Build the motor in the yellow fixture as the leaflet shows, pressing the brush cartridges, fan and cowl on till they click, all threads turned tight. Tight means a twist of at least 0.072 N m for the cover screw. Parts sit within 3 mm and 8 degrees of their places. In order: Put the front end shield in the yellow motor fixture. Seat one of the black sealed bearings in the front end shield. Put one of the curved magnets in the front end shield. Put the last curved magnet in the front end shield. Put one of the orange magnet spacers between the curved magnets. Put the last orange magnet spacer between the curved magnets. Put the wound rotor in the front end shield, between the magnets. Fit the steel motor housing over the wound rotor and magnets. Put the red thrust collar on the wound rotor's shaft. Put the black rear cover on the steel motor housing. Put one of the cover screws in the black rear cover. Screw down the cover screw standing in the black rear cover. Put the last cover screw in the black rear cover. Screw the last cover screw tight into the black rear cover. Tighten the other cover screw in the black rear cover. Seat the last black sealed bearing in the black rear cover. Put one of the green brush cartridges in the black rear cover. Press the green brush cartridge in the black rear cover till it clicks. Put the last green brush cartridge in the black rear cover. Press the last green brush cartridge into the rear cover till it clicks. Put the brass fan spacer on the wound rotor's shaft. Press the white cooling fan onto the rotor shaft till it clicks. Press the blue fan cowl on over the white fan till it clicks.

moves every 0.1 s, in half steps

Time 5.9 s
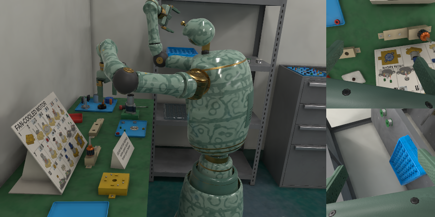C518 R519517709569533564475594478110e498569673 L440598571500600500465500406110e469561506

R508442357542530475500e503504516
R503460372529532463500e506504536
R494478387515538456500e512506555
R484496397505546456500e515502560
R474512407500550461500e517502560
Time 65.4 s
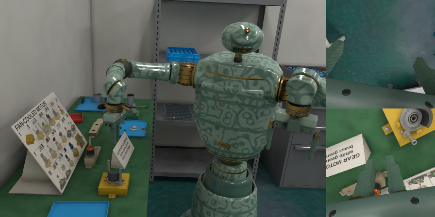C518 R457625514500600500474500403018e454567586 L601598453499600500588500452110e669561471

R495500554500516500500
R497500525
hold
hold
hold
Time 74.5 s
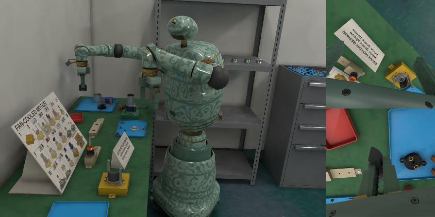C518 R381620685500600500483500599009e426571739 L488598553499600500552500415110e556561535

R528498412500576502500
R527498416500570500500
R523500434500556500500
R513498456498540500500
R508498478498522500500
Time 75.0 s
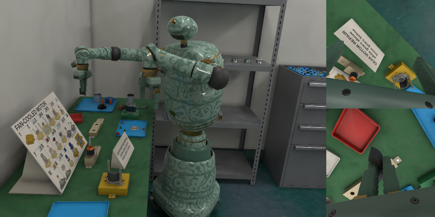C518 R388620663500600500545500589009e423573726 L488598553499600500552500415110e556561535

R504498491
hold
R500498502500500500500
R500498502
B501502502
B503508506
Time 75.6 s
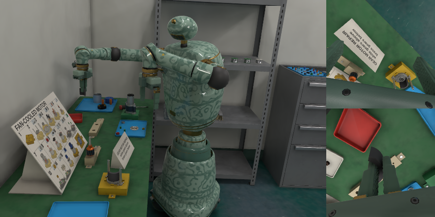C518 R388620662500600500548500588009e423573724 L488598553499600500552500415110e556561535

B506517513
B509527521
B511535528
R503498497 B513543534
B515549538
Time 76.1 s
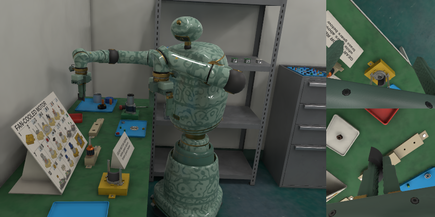C518 R394620633500600500541500591009e423574698 L503598533500600500559500419110e572561520

B517555543
B518559547
R502498500 B519562549
B520564550
B520564551
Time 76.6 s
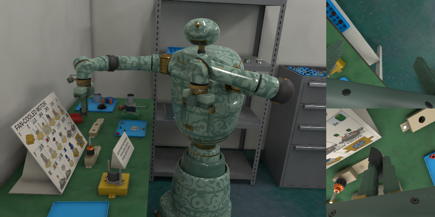C518 R413620574500600500524500597009e431574644 L538598494499600500572500431110e608561494

B519563550
B518560547
B517557545
B516552541
B514546536
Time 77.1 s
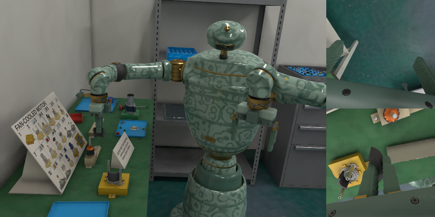C518 R443620520500600500507500600009e448573592 L579598463499600500583500444110e648561475

B512538530
B510529524
B507520516
B504512509
hold
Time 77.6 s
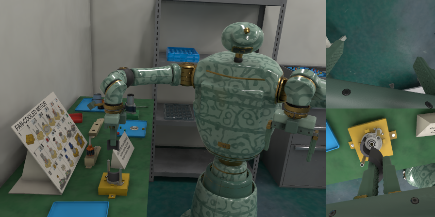C518 R459620498500600500500500600009e459573570 L599598451499600500587501451110e667561469

hold
hold
hold
hold
hold
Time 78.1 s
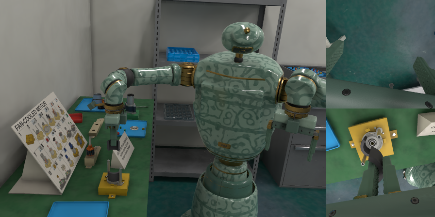C518 R459620498500600500500500600009e459574569 L599598451500600500587500451110e667561469

hold
R504506499
R508516498500502500500
R508532498
R506542499
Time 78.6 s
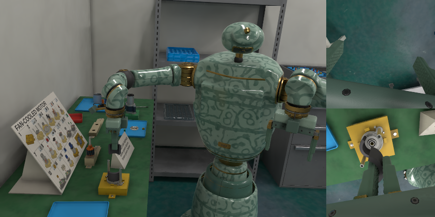C518 R460625497500600500500500600009e459576569 L599598451500600500587500451110e667561469

R502538500
R500526500500500498500
R500512502
hold
hold
hold
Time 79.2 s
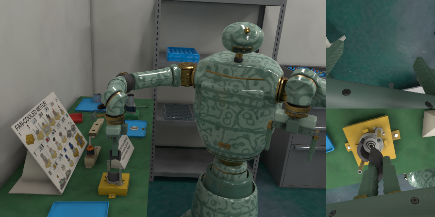C518 R460630497501600500501500600009e459579569 L599598451500600500587500451110e667561469

R500512500
R500530500498498500500
R500548500
R500554502
R500550502
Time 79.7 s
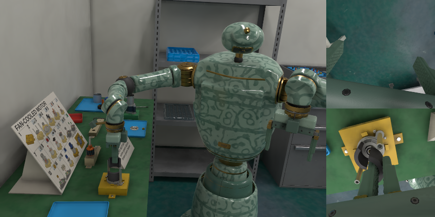C518 R460639497501600500500500600009e460584570 L599598451500600500587500451110e667561469

R500536502
R500520502
hold
hold
hold
R500500500
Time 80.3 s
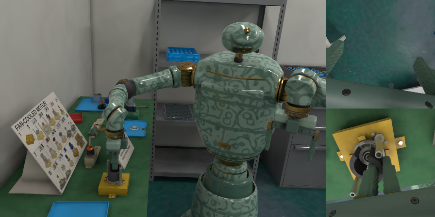C518 R460644497501600499500501600009e460587570 L599598451500600500587500451110e667561469

R500504500
R500508502502500502500
R500510502
R502510500
R502510500
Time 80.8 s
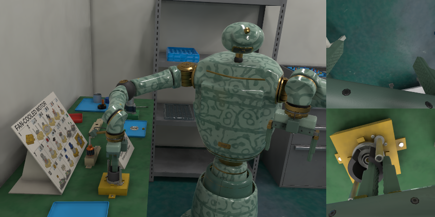C518 R460647497500600501500499600009e461588569 L599598451500600500587500451110e667561469

R500508500
R500504502
R500504502
hold
hold
hold
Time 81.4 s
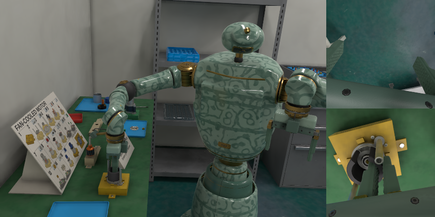C518 R460648497500600500500500600009e461589569 L599598451499600500587500451110e667561469

R500504500500500500509
hold
hold
hold
R500490502
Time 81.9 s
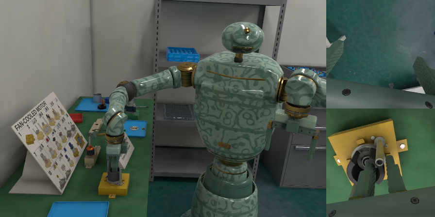C518 R460649497500600500500500600018e461589569 L599598451500600500587500451110e667561469

R500476502
R500460502
R500448500
R500434508
R499416523500498500500
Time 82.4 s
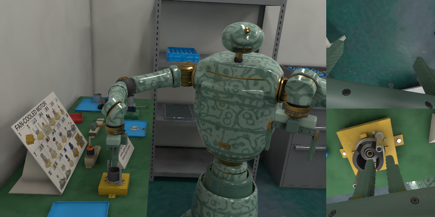C518 R460640497500600500500500600018e459583570 L599598451500600500587500451110e667561469

R497420554500492500500
R495444593500488500500
R494472618500484500500
R494488624500484498500
R496496605502486498500
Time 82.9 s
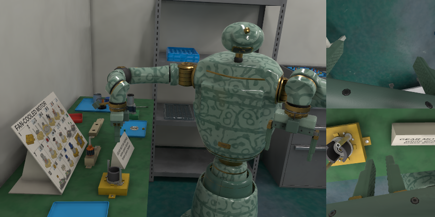C518 R459625518499600499490501600018e453577593 L599598451499600500587500451110e667561469

R498498576502490500500
R499500543502494500500
R500500518
hold
hold
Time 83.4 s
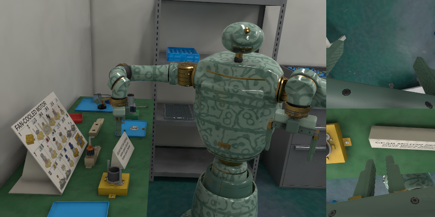C518 R458625532500600500484500599018e453576604 L599598451500600500587500451110e667561469

hold
B500498497
B499494489
B499487476
B498480463
R497502503 B497474451
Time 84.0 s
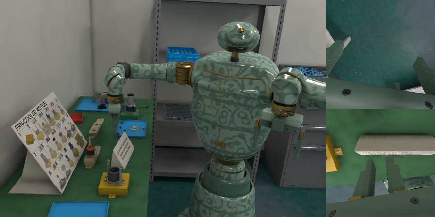C518 R451625543500600500490500600018e450576615 L587598454499600500584501445110e655561467

B495469442
B495464434
B494461427
B494459423
B493458422
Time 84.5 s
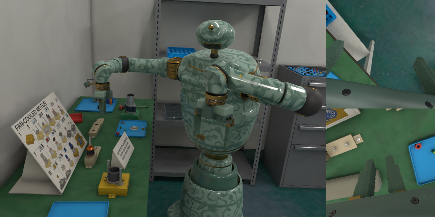C518 R429625593500600500515500599018e446576663 L538598473500600500568500426110e609561469

B493458422
R502498502 B494459425
B495462430
B495466437
B496471445
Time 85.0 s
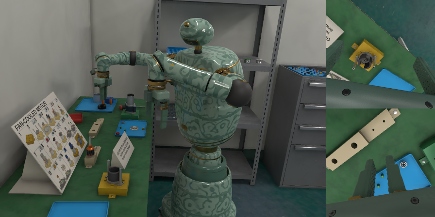C518 R420625652500600500541500591018e455576715 L494598507500600500546500411110e560561484

B497477457
B498483468
B499490481
hold
hold
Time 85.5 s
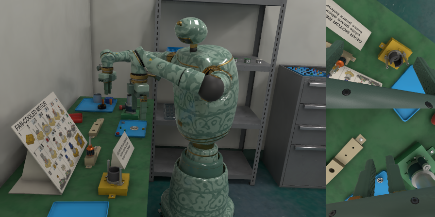C518 R421625674500600500550500587018e462576733 L479598523500600500536500407110e543561493

R496500511500498500500 B500500500
R489502533500494500500
R479508566500490500500
R472508588500486500503
R466510601500482500500
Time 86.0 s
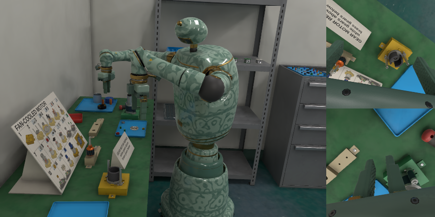C518 R417626686500600500544500590018e467575738 L480598523499600500536500407110e543561493

R462512610500480500500
R463516612500480500500
R464518608500482502504
R466524599502482502500
R467534593502484502500
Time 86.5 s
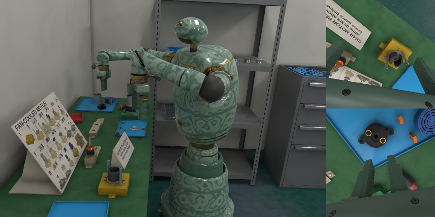C518 R407631714500600500527500596022e473575743 L480598523499600500536500407110e543561493

R474548577502486500500
R480558559500490500500
R488554531500494502500
R496542511
R500522500
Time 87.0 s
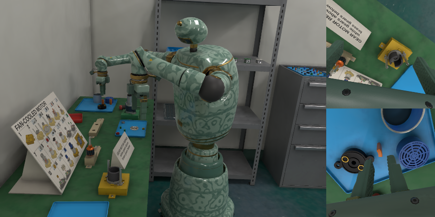C518 R403644727500600500520500598022e472578742 L480598523499600500536500407110e543561493

hold
hold
hold
R500514498500496500500
R498528498500490500500
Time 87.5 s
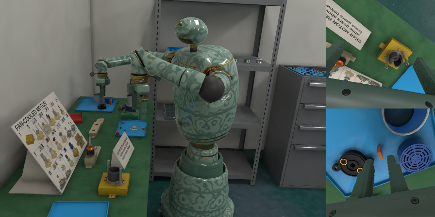C518 R402647727500600500518500598022e472579742 L480598523499600500536500407110e543561493

R498536498
R500534498500496500500
R502520498
R500506500
hold
hold
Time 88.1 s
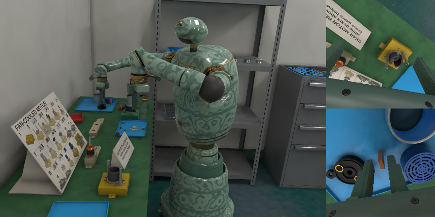C518 R402653727500600500515500599022e471581741 L480598523499600500536500407110e543561493

R502498502500500500485
hold
hold
R500500500
R500496500
R500482500500500500497
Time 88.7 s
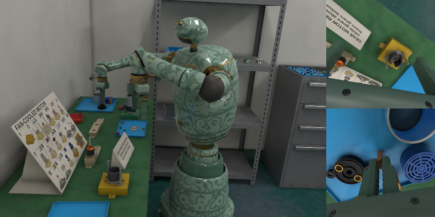C518 R402653727500600500515500599007e471581741 L480598523499600500536500407110e543561493

R500462500
R500434500
R502408498
R501390494500496500500
R502384481500492500500
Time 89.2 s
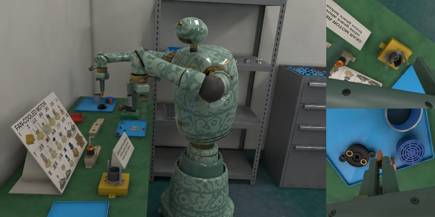C518 R402634726500600500514500599007e473576743 L480598523499600500536500407110e543561493

R503402446500476500500
R505428409500460500500e475478481
R506456386500450498500
R507476378500446498500
R508490374500446498500
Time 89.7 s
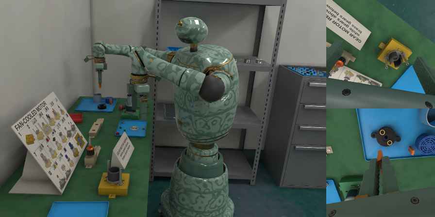C518 R403617703500600500479500598007e466571737 L480598523499600500536500407110e543561493

R507496372500444500500
R507498372500444500500
R508500374498444500500
R508500384498450498500
R507500398498456500500
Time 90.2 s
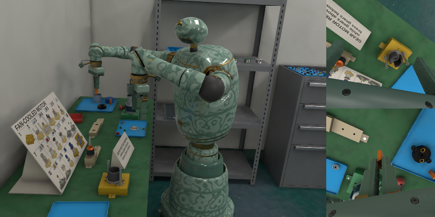C518 R405617670500600500434500575007e454571722 L480598523499600500536500407110e543561493

R505498425500468500500
R505498454500480500500
R502498479
R501500496498498500500
hold
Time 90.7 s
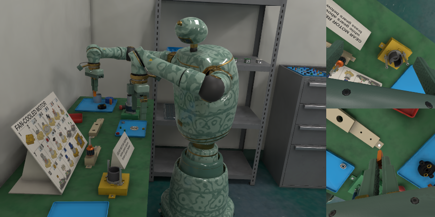C518 R405617659500600500422500563007e450570715 L480598523499600500536500407110e543561493

hold
hold
B501504506
B503512518
B505521531
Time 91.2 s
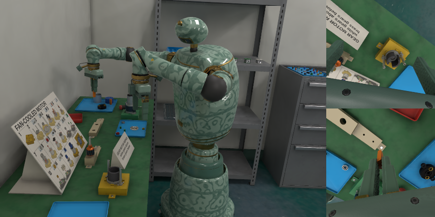C518 R405617654500600499421501562007e449570710 L482597520500600500538500408110e547560491

B506528542
B507536553
B508542562
B508547569
B509550575
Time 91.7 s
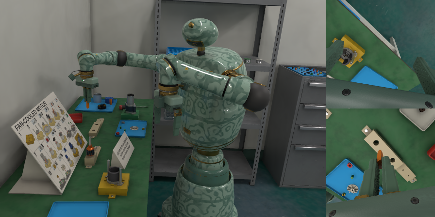C518 R408617601500600500410500544007e440570666 L511598485500600500556500417110e580560471

B509552578
B509552578
R502498502 B509552577
B509549573
B508545567
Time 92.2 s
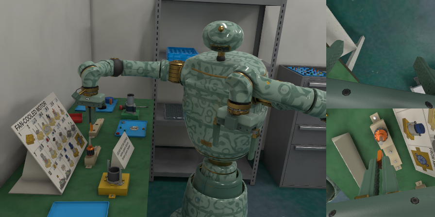C518 R431617532500600500402500518007e443570603 L562598449499600500577500436110e632561455

B508540559
B507533550
B506526539
B504518527
B502509514
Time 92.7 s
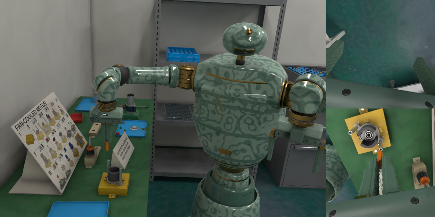C518 R453617496500600500400500501007e453570566 L596598435499600500586501450110e665561452

hold
hold
hold
hold
hold
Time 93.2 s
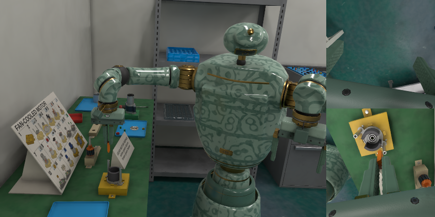C518 R455617493500600500400500500007e454570565 L598598435500600500587500451110e666561452

hold
R500502500
R505512497
R509528494500498502500
R507550494502496508500
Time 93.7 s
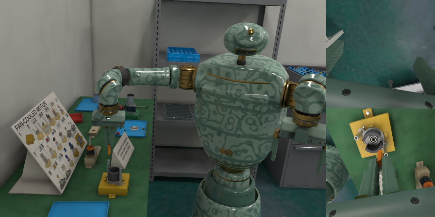C518 R455619493500600500400500500007e454572564 L598598435500600500587500451110e666561452

R501568496503498514500
R500560498503500514500
R500542500502500510500
R500518502
R500504502
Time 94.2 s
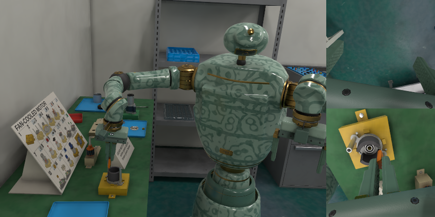C518 R456632492491600502400491498007e455577562 L598598435500600500587500451110e666561452

hold
hold
R500510502498500500500
R498522502498498500500
R498532502
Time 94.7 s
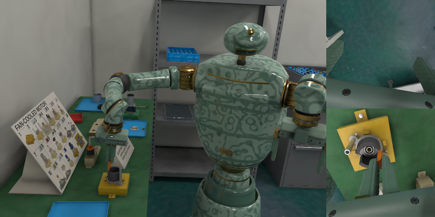C518 R455636492491600501400491498007e455578563 L598598435500600500587500451110e666561452

R500534500
R500532502
R500526502
R500514502
hold
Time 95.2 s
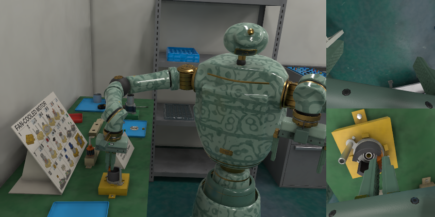C518 R455642492491600502400491498007e455582563 L598598435500600500587500451110e666561452

hold
R500500500
R500504500
R500508500
R500510500
R500508500
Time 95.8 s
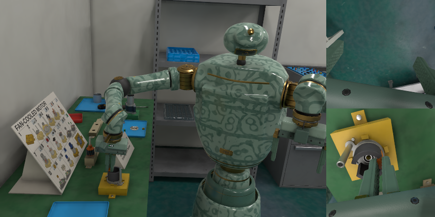C518 R455644492490600501400491498007e455583563 L598598435500600500587500451110e666561452

R500506500
R500504500
hold
hold
R500502500498500500506
hold
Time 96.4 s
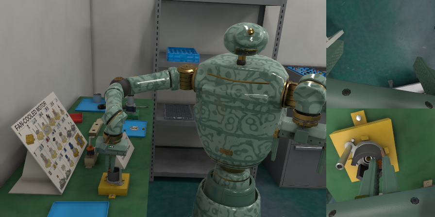C518 R455645492490600501400490498007e455583563 L598598435499600500587500451110e666561452

hold
hold
R500498502
R498498502
hold
R498498500
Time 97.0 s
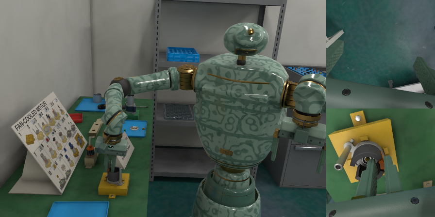C518 R455645492490600501400490498013e455584563 L598598435500600500587500451110e666561452

R498498500
hold
hold
R500492502
R500480502
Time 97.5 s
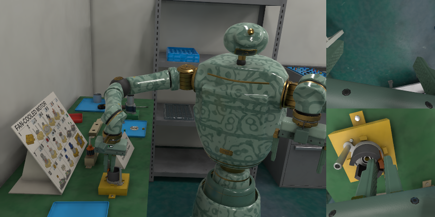C518 R455645492490600501400490498013e455583563 L598598435500600500587500451110e666561452

R502462500501500494500
R504452499499500488500
R504456501499502486500
R502466502499502488500
R500480500499500494500
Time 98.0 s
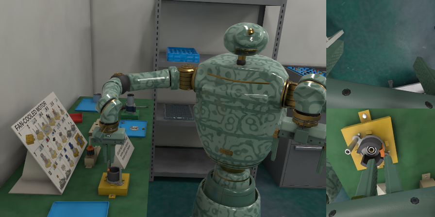C518 R455635492499600500400499498013e454579564 L598598435500600500587500451110e666561452

hold
hold
R500482502
R500464502
R502456502
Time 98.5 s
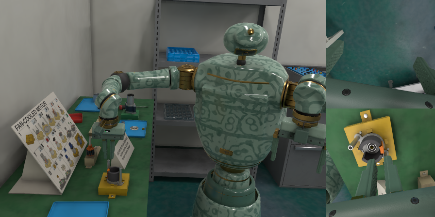C518 R455629492500600500400500498013e454577564 L598598435500600500587500451110e666561452

R502458502
R500474500
R500490500
hold
hold
B500499498
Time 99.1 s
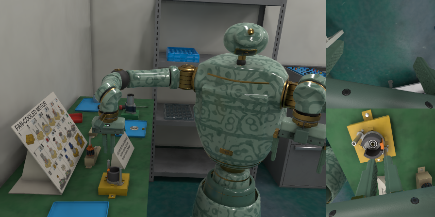C518 R455625492500600500400500498013e454574564 L598598435500600500587500451110e666561452

B500497492
B500493482
B500489472
B499485463
B499481454
